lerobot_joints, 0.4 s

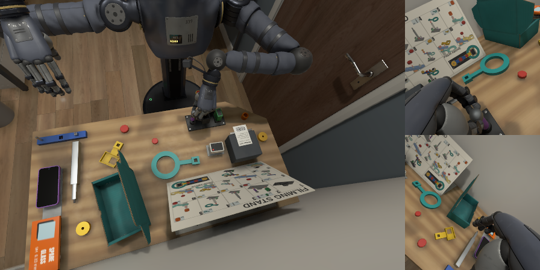R joints 35 87 21 122 103 -105 26, 340 -381 332, 0 0 -100, 98 17 0, 96, tips 15 -12 123, 21 106 124, 4 106 125, -13 107 122, -28 104 102. L joints 89 33 -91 136 48 -79 102, 405 -3 100, -3 -27 -96, -99 17 -2, 15, tips 16 -29 124, 23 -59 125, 7 -59 126, -10 -43 56, -22 -42 51. Torso joints 573. Base. Camera 750 -140 784, -33 20 -92, 24 96 12
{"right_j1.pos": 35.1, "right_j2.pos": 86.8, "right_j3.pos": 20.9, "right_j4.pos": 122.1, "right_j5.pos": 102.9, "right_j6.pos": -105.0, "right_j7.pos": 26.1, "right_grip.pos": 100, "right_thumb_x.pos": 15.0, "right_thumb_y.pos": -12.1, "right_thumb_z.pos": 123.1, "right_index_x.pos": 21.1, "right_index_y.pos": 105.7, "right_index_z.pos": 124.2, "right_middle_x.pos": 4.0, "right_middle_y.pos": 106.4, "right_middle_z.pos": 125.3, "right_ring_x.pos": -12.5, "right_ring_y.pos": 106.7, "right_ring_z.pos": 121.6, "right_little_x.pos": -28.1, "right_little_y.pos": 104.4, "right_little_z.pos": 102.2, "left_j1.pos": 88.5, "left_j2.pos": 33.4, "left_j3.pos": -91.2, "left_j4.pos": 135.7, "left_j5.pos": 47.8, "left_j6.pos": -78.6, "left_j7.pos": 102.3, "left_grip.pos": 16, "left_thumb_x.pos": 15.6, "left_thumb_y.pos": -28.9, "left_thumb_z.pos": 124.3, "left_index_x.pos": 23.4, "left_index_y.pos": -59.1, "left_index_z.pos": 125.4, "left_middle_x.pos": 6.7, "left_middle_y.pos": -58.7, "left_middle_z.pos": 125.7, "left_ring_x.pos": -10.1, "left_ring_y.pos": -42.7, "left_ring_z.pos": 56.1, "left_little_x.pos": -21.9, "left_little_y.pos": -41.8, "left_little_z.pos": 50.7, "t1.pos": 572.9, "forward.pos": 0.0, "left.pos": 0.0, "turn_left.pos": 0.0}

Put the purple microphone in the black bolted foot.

{"right_j1.pos": 35.1, "right_j2.pos": 87.0, "right_j3.pos": 20.8, "right_j4.pos": 122.2, "right_j5.pos": 103.0, "right_j6.pos": -104.9, "right_j7.pos": 26.1, "right_grip.pos": 100, "right_thumb_x.pos": 14.9, "right_thumb_y.pos": -12.0, "right_thumb_z.pos": 123.1, "right_index_x.pos": 21.1, "right_index_y.pos": 105.6, "right_index_z.pos": 124.3, "right_middle_x.pos": 3.9, "right_middle_y.pos": 106.3, "right_middle_z.pos": 125.3, "right_ring_x.pos": -12.6, "right_ring_y.pos": 106.7, "right_ring_z.pos": 121.6, "right_little_x.pos": -28.2, "right_little_y.pos": 104.3, "right_little_z.pos": 102.2, "left_j1.pos": 87.9, "left_j2.pos": 32.7, "left_j3.pos": -92.2, "left_j4.pos": 135.1, "left_j5.pos": 46.3, "left_j6.pos": -79.1, "left_j7.pos": 102.0, "left_grip.pos": 0, "left_thumb_x.pos": 17.6, "left_thumb_y.pos": -54.8, "left_thumb_z.pos": 115.2, "left_index_x.pos": 21.0, "left_index_y.pos": -46.1, "left_index_z.pos": 120.4, "left_middle_x.pos": 5.7, "left_middle_y.pos": -46.2, "left_middle_z.pos": 119.6, "left_ring_x.pos": -10.5, "left_ring_y.pos": -42.8, "left_ring_z.pos": 55.9, "left_little_x.pos": -21.4, "left_little_y.pos": -41.4, "left_little_z.pos": 51.2, "t1.pos": 572.9, "forward.pos": 0.0, "left.pos": 0.0, "turn_left.pos": 0.0}
